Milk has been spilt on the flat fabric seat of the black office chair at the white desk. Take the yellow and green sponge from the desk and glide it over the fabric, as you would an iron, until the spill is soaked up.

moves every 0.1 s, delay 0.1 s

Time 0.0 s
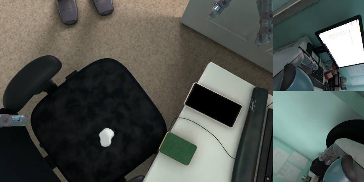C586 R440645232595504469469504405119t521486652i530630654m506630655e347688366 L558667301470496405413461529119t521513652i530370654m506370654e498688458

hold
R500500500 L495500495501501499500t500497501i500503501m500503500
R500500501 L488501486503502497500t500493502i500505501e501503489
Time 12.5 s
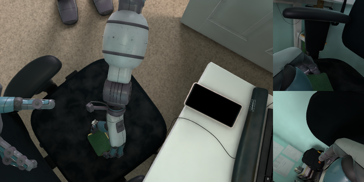C586 R444675240595504469469504405119t521486652i530630654m506630655e367727378 L466792225447579468447499585077t522491653i530395654m506392655e500722375

L487500495
L486501497
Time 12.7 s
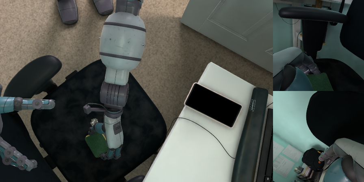C586 R444675240595504469469504405119t521486652i530630654m506630655e367727378 L464792224447579468447499585077t522491653i530395654m506392655e498722374

L487501502
L489501509
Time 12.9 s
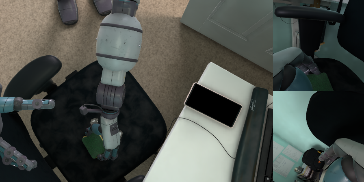C586 R444675240595504469469504405119t521486652i530630654m506630655e367727378 L461792223447579468447499585077t522491653i530395654m506392655e495722373

L498501514
L507501515
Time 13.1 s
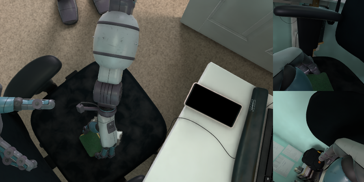C586 R444675240595504469469504405119t521486652i530630654m506630655e367727378 L459792226447579468447499585077t522491653i530395654m506392655e493723375

L514501514
L517501513
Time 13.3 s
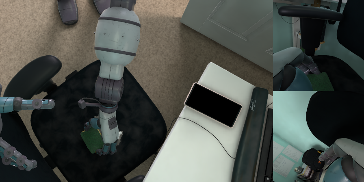C586 R444675240595504469469504405119t521486652i530630654m506630655e367726378 L461792229448579467447500585077t522491653i530394654m506392655e494723378

L519501512
L519501512
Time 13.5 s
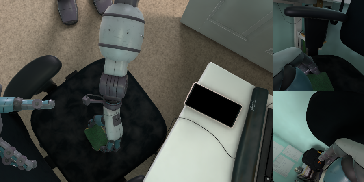C586 R444675240595504469469504405119t521486652i530630654m506630655e367726378 L465792232448579467447500585077t522491653i530394654m506392655e497724381

L519501512
L519501512
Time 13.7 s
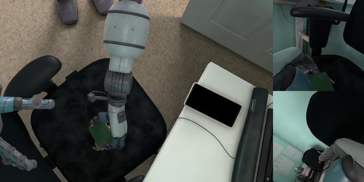C586 R444675240595504469469504405119t521486652i530630654m506630655e367726378 L470792235448579467447500585077t522491653i530394654m506392655e502724385

L520501511
L520500509
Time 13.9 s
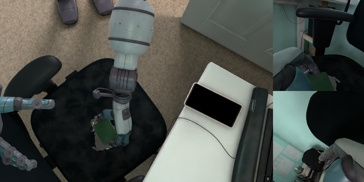C586 R444675240595504469469504405119t521486652i530630654m506630655e367726378 L473792237448579467447500585077t522491653i530394654m506392655e504724386

L521500502
L520501495
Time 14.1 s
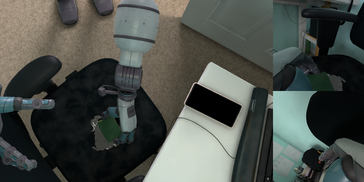C586 R444675240595504469469504405119t521486652i530630654m506630655e367726378 L477792238448579467447500585077t522491653i530394654m506392655e507723389

L517501487
L512500483
